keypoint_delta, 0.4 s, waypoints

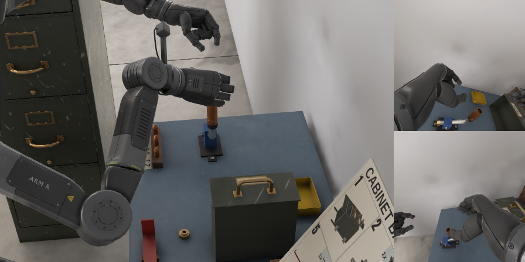R 1 857 1226, 13 63 76, 98 4 -20, 54, tips 15 12 124, 21 82 125, 4 81 125, -12 83 122, -27 84 110. L 3 869 1415, 41 53 -74, -89 8 -44, 15, tips 15 -26 124, 15 -67 125, 6 -44 74, -10 -40 66, -22 -39 60. Base. Camera 1185, -2 63 77, 100 3 0

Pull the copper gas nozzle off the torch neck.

R502493548493518485503512488t500500500i500500500m500500500r500499500l500501500 L503461457456531512468537508t500500501i500499500m500500500r500500500l501500499
